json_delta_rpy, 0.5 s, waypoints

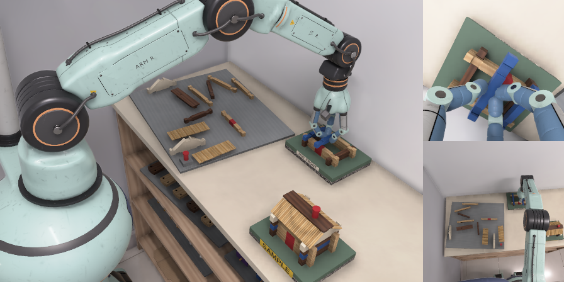R 641 -126 93, 0 -7 -100, -3 100 -7, 7, tips 0 -16 147, 6 7 144, -7 7 144. Base. Camera -150 -731 828, 44 65 -63, 83 -56 0

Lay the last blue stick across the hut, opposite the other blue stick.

{"arm": {"position": {"x": 22.6, "y": -32.6, "z": -17.7}, "rotation": {"roll": -0.2, "pitch": -0.5, "yaw": -2.8}, "grip": 0.00, "thumb": {"thumb_x": 0.0, "thumb_y": 11.9, "thumb_z": -5.9}, "index": {"index_x": -6.7, "index_y": -7.2, "index_z": -4.9}, "middle": {"middle_x": 6.8, "middle_y": -7.1, "middle_z": -4.9}}}
